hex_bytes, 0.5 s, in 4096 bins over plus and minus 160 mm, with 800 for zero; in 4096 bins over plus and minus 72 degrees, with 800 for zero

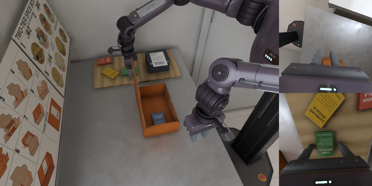R -93 767 840, 0 100 0, -12 0 99, 87. L 169 621 339, 0 100 0, -94 0 -34, 30. Base. Camera 1653, -4 75 66, 100 5 0

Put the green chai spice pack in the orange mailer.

8028038008057FD80391C800800800800800800B98800800800
